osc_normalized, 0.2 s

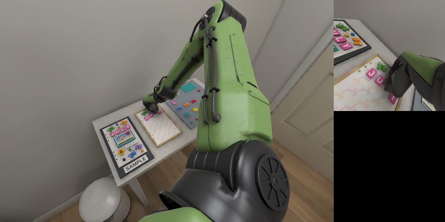R 482 -402 3, -1 -1 -100, 100 -4 -1, 2, tips 17 34 107, 18 56 108, 6 45 63, -10 43 56. Base. Head -51 48. Camera 99 -62 572, 42 -52 -75, -78 -63 0

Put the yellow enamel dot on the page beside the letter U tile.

[0.000, 0.002, 0.000, 0.000, 0.000, 0.000, 0.88, -0.001, -0.023, 0.007, -0.003, 0.025, 0.003, 0.000, 0.000, 0.000, 0.000, -0.009, 0.000, 0.000, 0.000, 0.000, 0.000, 0.000]
